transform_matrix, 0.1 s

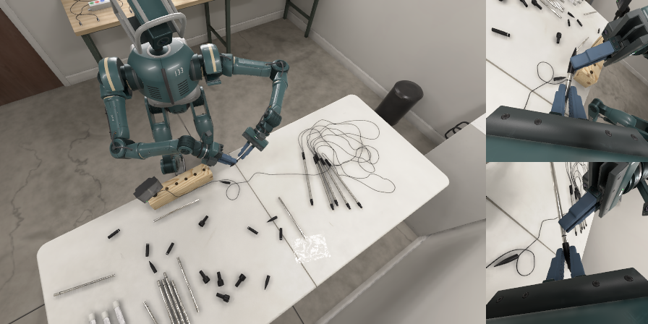R 507 196 904, 31 81 -49, 6 50 86, 12. L 478 248 890, 32 -71 -63, -79 -57 24, 8. Base. Camera 975 74 1770, -46 17 -87, 27 96 4
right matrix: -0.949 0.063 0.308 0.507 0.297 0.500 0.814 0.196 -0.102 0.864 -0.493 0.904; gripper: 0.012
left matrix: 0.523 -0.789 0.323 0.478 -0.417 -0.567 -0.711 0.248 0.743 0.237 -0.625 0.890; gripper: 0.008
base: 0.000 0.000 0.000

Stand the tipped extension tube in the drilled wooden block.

right matrix: -0.949 0.061 0.308 0.507 0.296 0.503 0.812 0.197 -0.105 0.862 -0.496 0.904; gripper: 0.000
left matrix: 0.536 -0.798 0.275 0.481 -0.393 -0.524 -0.755 0.246 0.747 0.296 -0.595 0.890; gripper: 0.001
